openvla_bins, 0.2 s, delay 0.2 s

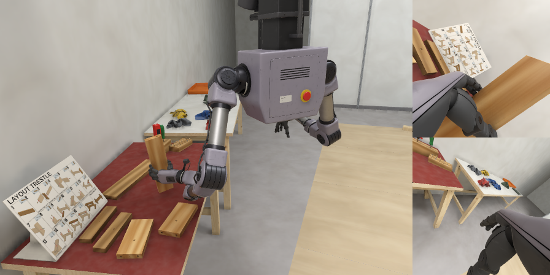R 482 -27 1819, 6 94 34, -36 -30 88, 96, tips 15 -12 123, 26 105 124, 5 106 125, -16 106 122, -40 102 103. L -230 135 1424, -44 -39 81, 89 -32 33, 74, tips 15 -1 126, 24 -89 126, 5 -90 125, -15 -90 122, -36 -86 109. Base. Camera 801, -6 -94 -34

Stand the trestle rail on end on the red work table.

128 128 128 128 128 128 255 128 128 128 128 128 128 128 128 128 128 128 128 128 128 128 129 130 128 120 131 134 157 128 128 128 128 128 128 128 128 128 128 128 128 128 128 128 128 128 128
